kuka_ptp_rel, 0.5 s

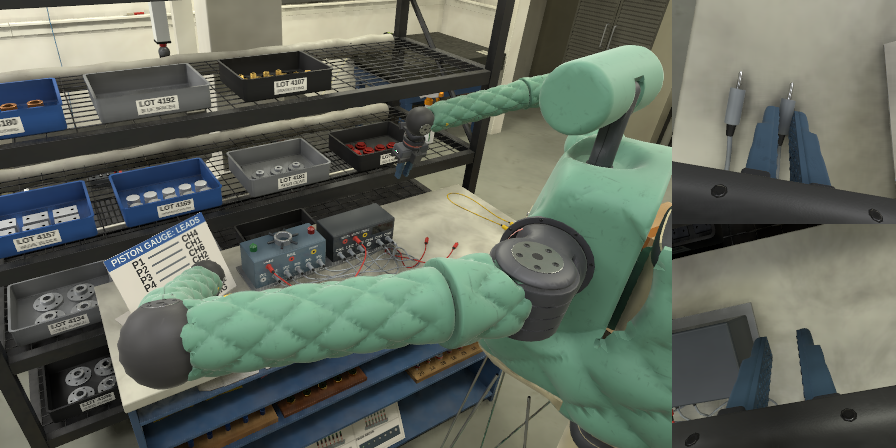R joints 112 73 -120 125 -105 74 -104, 656 -413 211, 24 -9 -97, -37 -93 -1, 23. L joints 94 54 -122 102 -113 71 -55, 767 421 16, 13 31 -94, 92 -38 0, 11. Torso joints 789. Camera -20 901 957, 49 -68 -55, -80 -60 3

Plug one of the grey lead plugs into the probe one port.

R: PTP_REL {A1 0.02, A2 0.04, A3 0.00, A4 0.05, A5 -0.02, A6 0.01, A7 0.01}
L: PTP_REL {A1 1.41, A2 0.90, A3 0.52, A4 1.56, A5 0.17, A6 1.00, A7 -0.93}
L: GRIP(0.0)
